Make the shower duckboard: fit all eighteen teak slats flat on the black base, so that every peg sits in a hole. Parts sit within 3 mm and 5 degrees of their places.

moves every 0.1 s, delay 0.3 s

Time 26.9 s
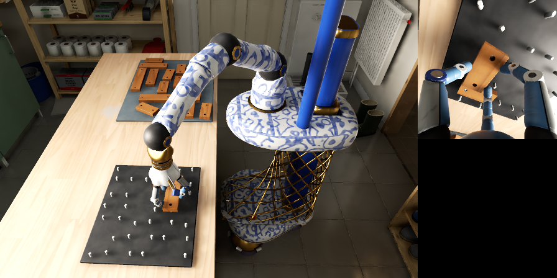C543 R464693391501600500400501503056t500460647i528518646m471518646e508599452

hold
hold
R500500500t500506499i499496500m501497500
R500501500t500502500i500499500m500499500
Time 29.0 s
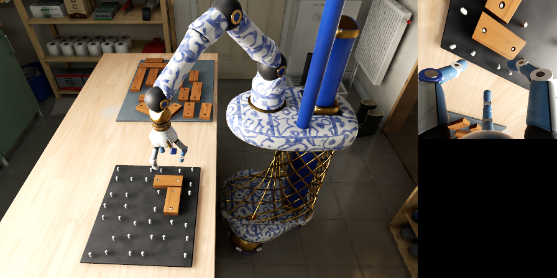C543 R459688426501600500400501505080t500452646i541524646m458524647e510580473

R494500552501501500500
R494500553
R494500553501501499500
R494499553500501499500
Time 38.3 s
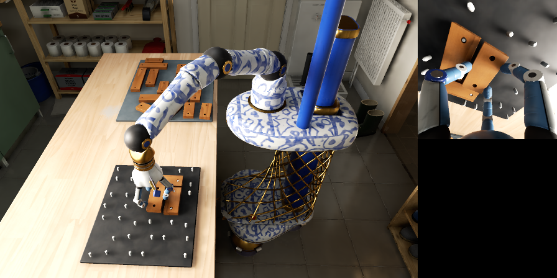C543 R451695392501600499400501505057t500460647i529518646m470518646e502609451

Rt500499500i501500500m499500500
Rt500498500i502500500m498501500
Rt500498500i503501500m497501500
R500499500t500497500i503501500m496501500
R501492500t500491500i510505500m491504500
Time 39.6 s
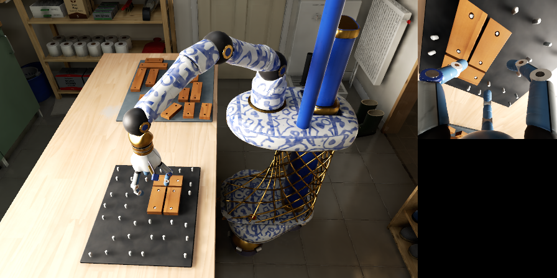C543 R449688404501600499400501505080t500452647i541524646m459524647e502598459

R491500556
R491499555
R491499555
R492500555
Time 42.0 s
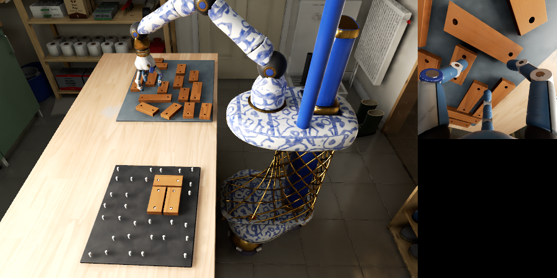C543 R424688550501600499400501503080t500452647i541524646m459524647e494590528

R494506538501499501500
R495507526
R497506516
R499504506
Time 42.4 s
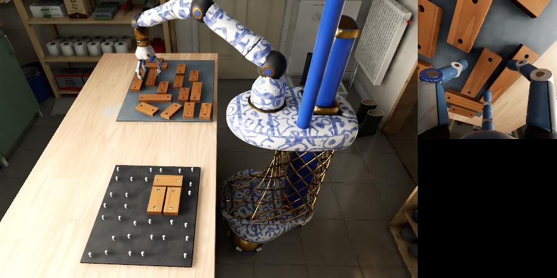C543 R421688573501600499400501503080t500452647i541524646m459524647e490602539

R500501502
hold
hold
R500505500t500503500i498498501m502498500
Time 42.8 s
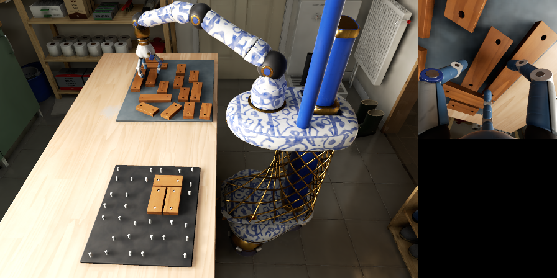C543 R419691581500600500400500502080t500452647i541524646m459524647e489609544

R501511501500501500500t500508500i493496501m507496500
R501514501t500502500i499499500m501499500
R500514501t500505499i494496499m506496499
R500509500t500502500i498499500m502499500
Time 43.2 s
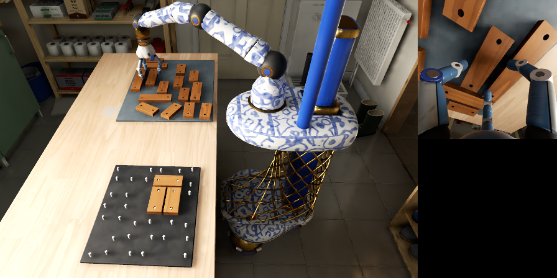C543 R419692581500600500400500502079t500452647i541524646m459524647e489609544

Rt500505500i496498500m505497500
Rt500505500i496498500m504498500
Rt500501500i499500500m501500500
Rt500503499i496497499m504498499
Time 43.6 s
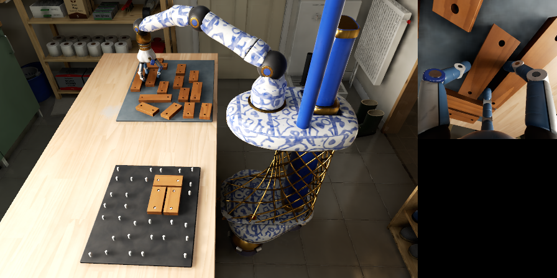C543 R420697581500600500400500503066t500458647i535520647m465520647e488611544

R500498500t500505498i494496498m506496498
R500488500t500505499
R500477498500499500500t500507499i494496499m505495499
R501477486500495500500i496496499
R502483472500490500500i498496500m502496500
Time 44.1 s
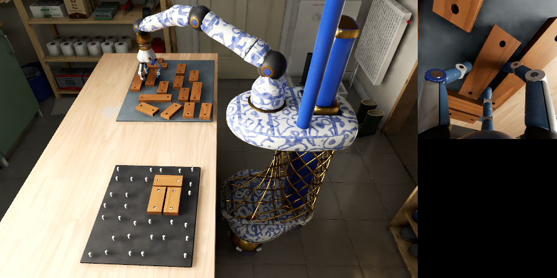C543 R420697581500600500400500503061t500460647i533519646m467520646e488611544

R502491460500487500500
R502496451500486500500
R502499447500486499500
R503499446500486499500i499495499m502495499
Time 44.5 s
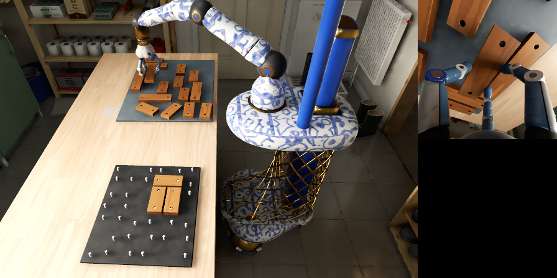C543 R420689575500600500400500495056t500460646i529519646m471518646e490603541

R503499447499486500500
R503499447499485500500
R502500447500485499500
R502500448500486499500
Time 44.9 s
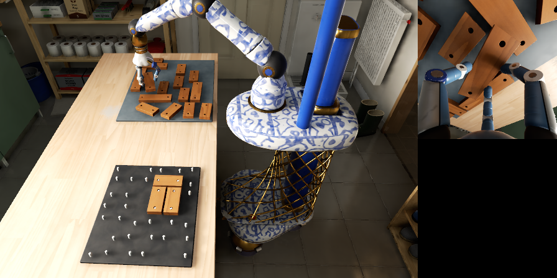C543 R421688553500600501404500474057t500460647i529519646m471518646e493593530

R502499447499486500500i500495499m500495499
R503499447499486500500
R503500446500485499500
R502500447500485499500
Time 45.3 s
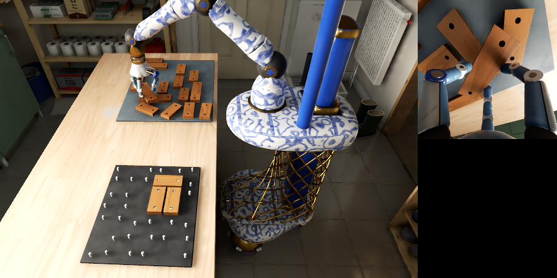C543 R422688529500600501412500453056t500460647i529518646m471518646e494587521

R502499448499486500500
R503499447499486500500
R503499447500486500500
R502500447500485500500
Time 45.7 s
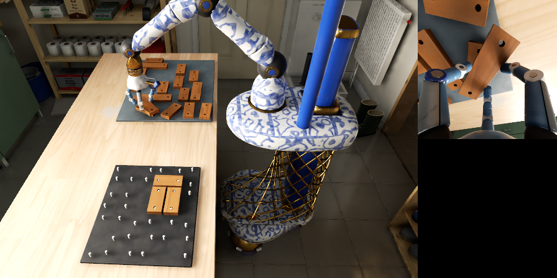C543 R424688506500600501425500434057t500460647i529518646m471518646e495585512

R503500448499486500500
R503499448499486500500
R503499447500485500500
R502500447500486500500
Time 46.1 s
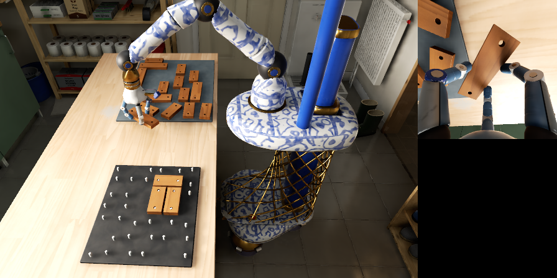C543 R425688482500600500441500419057t500460647i529518646m471518646e494586503

R502500448499486500500
R503499447499485500500
R503500448500486501500
R503501449500486501500
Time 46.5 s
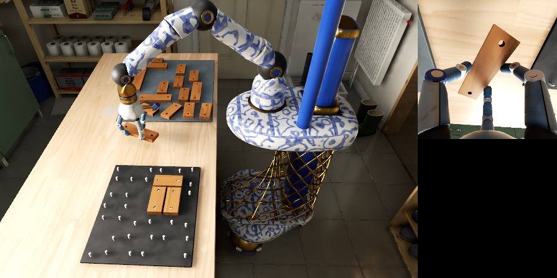C543 R426688459500600500460500408057t500460647i529518646m471518646e492590493

R503503455500487500500
R502506463499488500500
R501507475499491501500
R500507485500495501500
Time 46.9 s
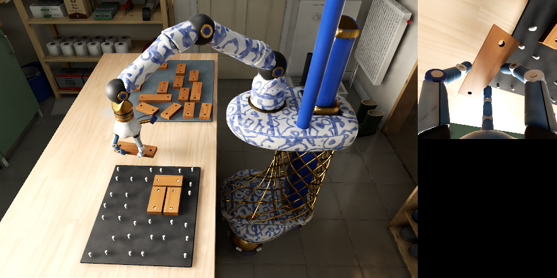C543 R428688435500600500482500402057t500460647i529518646m471518646e489597481

R500504493
hold
R500499501499500500500
hold
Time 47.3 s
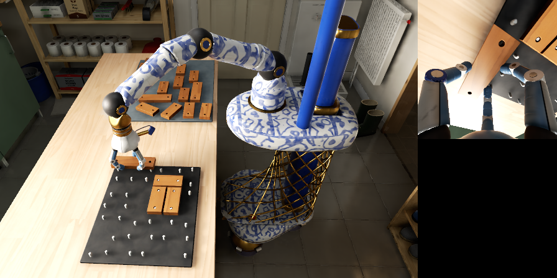C543 R428691423500600500496500400057t500460647i529518646m471518646e488605473

R500500500
R500502499
R500505497
R500506498
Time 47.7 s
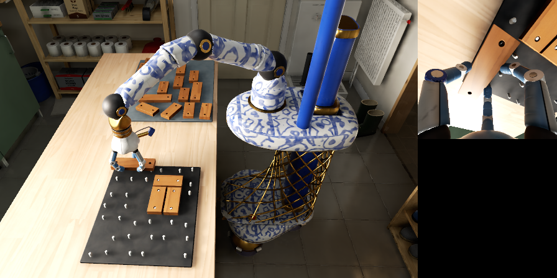C543 R428691423500600500496500400057t500460647i529518646m471518646e488605473

R500507500
R500509500
R500511500
R500507500
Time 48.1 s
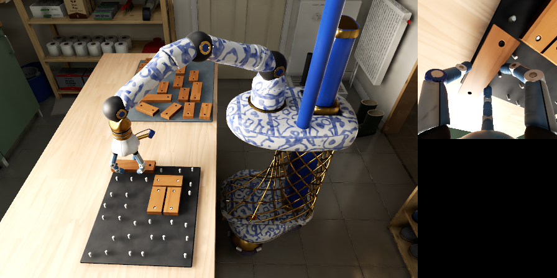C543 R428693422500600500496500400057t500460647i529518646m471518646e488606473

hold
hold
R500501500t500506499i500497500m500496500
Rt500502500i500499500m500499500
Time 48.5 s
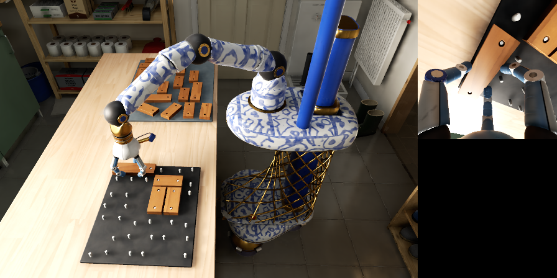C543 R428697422500600500496500400057t500460647i529518646m471518646e487608472

Rt500499500i501500500m499500500
Rt500499500i501501500m499501500
Rt500498500i502501500m498501500
R500498500t500498500i503501500m497501500
R500488500t500494500i508503500m492503500
R500478502500501500500t500493500i510504501m490505501
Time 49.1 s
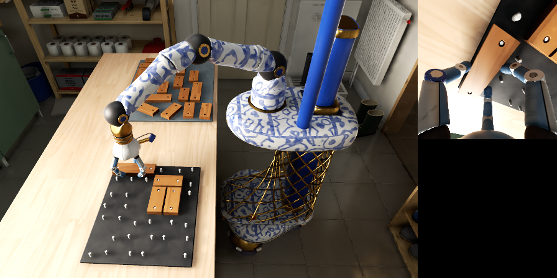C543 R428697422500600500496500400059t500458647i530519646m470519646e487608472

R498477512500506500500t500496500i508504501
R495482523500512500500
R491490533500516500500i502501500
R490497540500518499500m499500500
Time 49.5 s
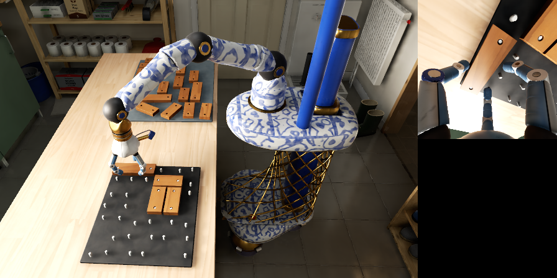C543 R428693422500600499495499400071t500453647i536521646m464521646e488606473

R489500543500518499500
R489499543500518500500
R489500544501518500500e498493523
R489500544500519500500
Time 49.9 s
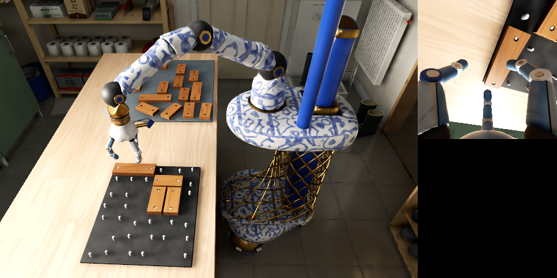C543 R425688436500600499473499404079t500452647i541524647m459524647e488599480

R489500543500518500500
R490499543501518500500
R490499543500518500500
R489500544500519500500
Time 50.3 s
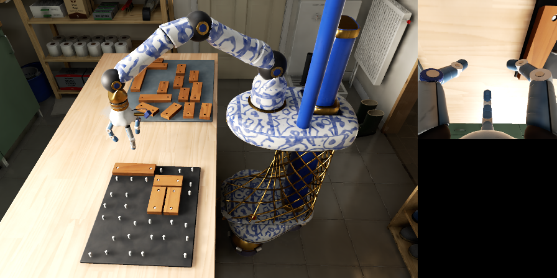C543 R420688455500600499447499415079t500452647i541524647m459524647e488596490

R489500543500518500500
R489500543501518500500
R490500543500518500500
R490500543500518500500
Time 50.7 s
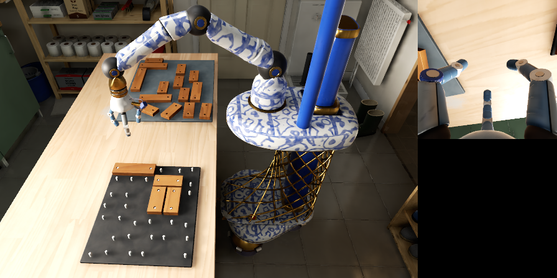C543 R415688474500600499425499433079t500452647i541524647m459524647e487595498

R489499544500519500500
R489500543500519500500
R489500543501518500500
R490500542501518500500
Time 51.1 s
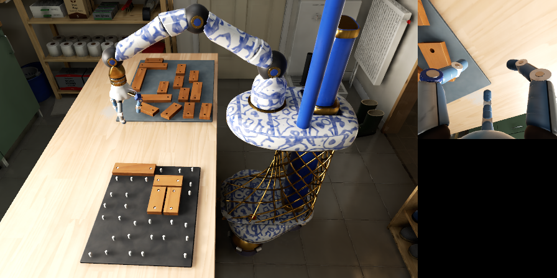C543 R411688491500600499411499453079t500452647i541524647m459524647e486596505

R491502538500517500500
R492503531500515500500
R495503521501511500500
R497503511501506501500
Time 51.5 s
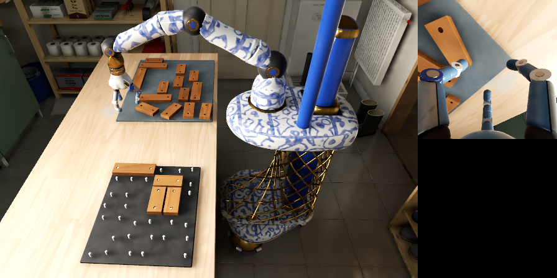C543 R405688512500600500401500484079t500452647i541524647m459524647e483601512

R499501505500503501500
hold
hold
hold
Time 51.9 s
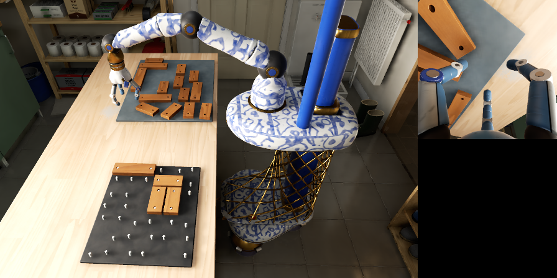C543 R402689522500600500400500501079t500452647i541524647m459524647e481606516

hold
B500499500
B500494500
B500484500
R500500502 B500473500
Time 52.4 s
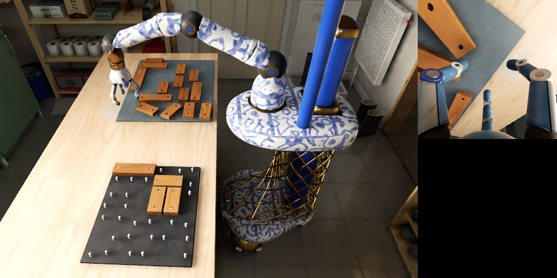C543 R402689522500600500400500502079t500452647i541524647m459524647e481606516

B500463500
B500455500
B501450501
B501448501
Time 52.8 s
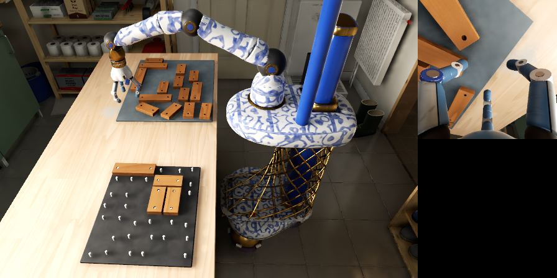C543 R402689527500600500400500502079t500452647i541524647m459524647e481606523

B500447500
B500448500
B500453500
B500460500
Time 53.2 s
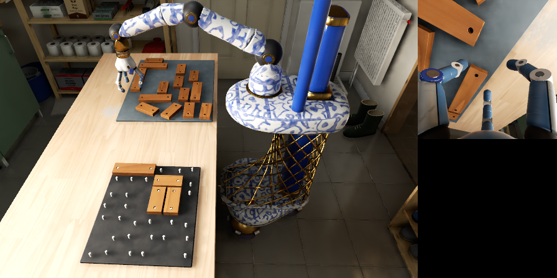C543 R402689550500600500400500502079t500452647i541524647m459524647e481606544

B500470500
B500481500
hold
hold
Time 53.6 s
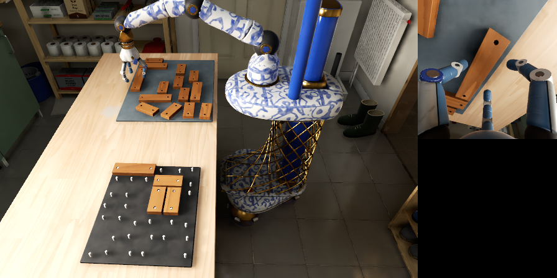C543 R403689571500600500400500502079t500452647i541524647m459524647e482606564

hold
hold
hold
hold
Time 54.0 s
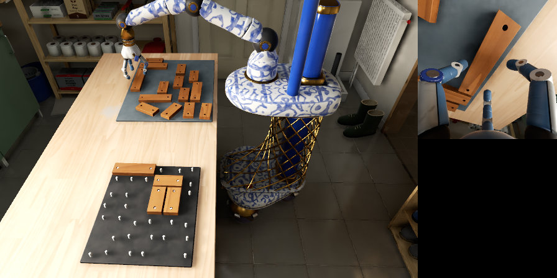C543 R403689576500600500400500502079t500452647i541524647m459524647e482606569

hold
hold
R501508502t500503500i498499500m502499500
R502516504t500508500i493496500m507496500
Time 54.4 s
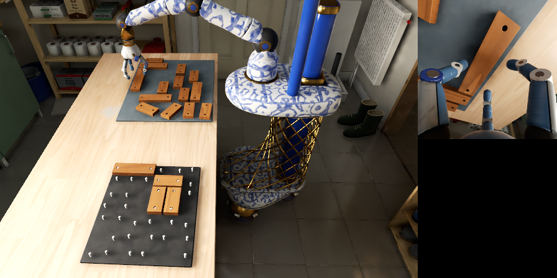C543 R403689576500600500400500502079t500452647i541524647m459524647e482606569

R501519504t500501500i498499500m502499500
R500516502t500505499i494496499m506496499
R500509500t500503500i498499500m502499500
Rt500505500i496498500m504497500
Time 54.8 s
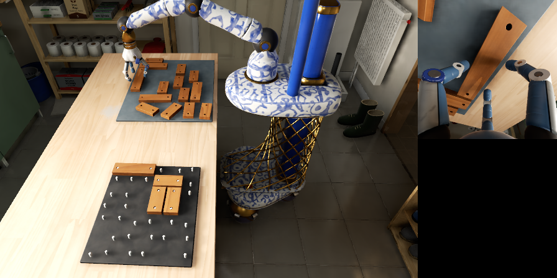C543 R404694577500600500400500502071t500456647i538522647m462522647e481607570

Rt500501500i499500500m501500500
Rt500503499i496498499m504497499
Rt500505498i494496498m507496498
Rt500505499i494496499
Rt500506499i494496499m506496499
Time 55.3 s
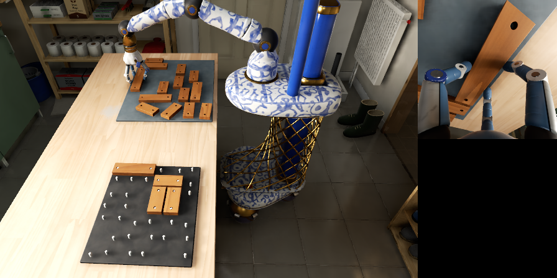C543 R404697577500600500400500502064t500459647i534520646m465520647e481609570

R500497500t500507499
R501487500i497496500m502496500
R502478498i499496500
R506477488m501495499
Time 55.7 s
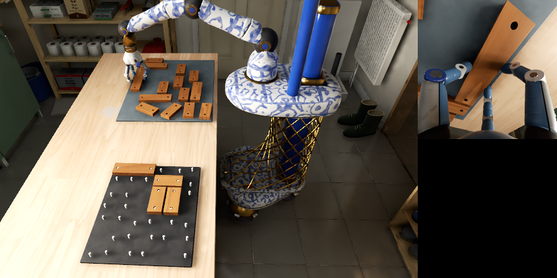C543 R404697577500600500400500502057t500460646i529518645m471519646e481609570

R511483475
R516490463
R520496455500500499500
R521499452i499495499
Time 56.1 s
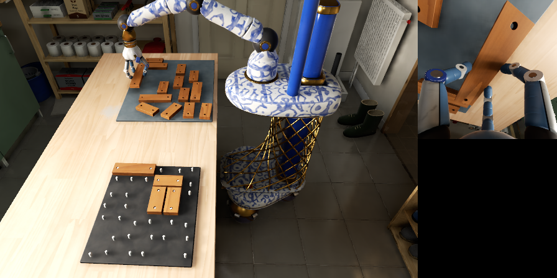C543 R405689573499600500400499502056t500460646i529519646m471518646e483604569

R521500453
R521499453
R521499452
R521499452i500495500m500495500
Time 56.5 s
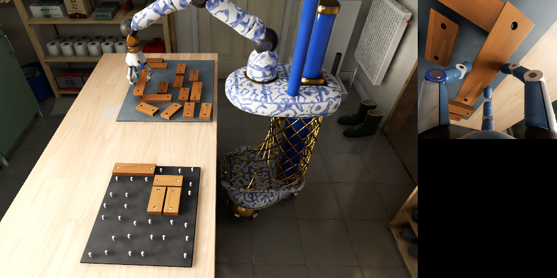C543 R414688553500600500400500502056t500460646i529518646m471518646e488594560

R521499452
R522500452500501500500
R521499453
R521499452
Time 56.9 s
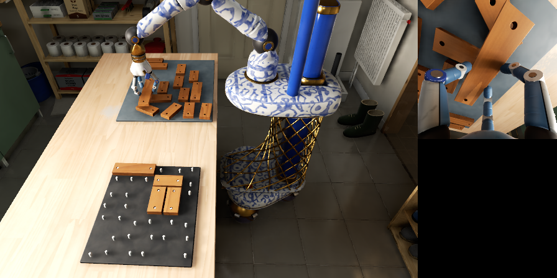C543 R424688532500600500400500502057t500460646i529518646m471518646e493588550

R520500453
R518501458
R515502466
R511503477
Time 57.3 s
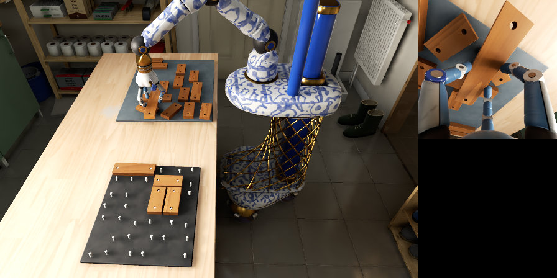C543 R433688511500600501400500503057t500460646i529518646m471518646e498585540

R506503487
R503501494
hold
hold
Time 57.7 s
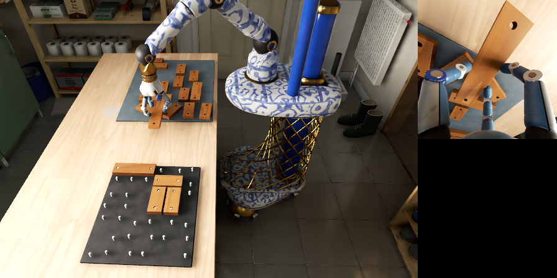C543 R439689498500600501400500503057t500460646i529518646m471518646e501585533

hold
B500501500
B500505500
B500510500
B500516500
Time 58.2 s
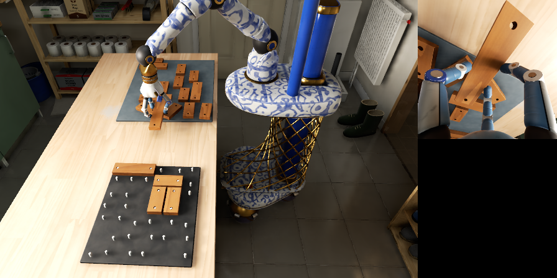C543 R440689497500600500400500503057t500460646i529518646m471518646e501586532

B500521500
B500526500
B500530500
B500535499
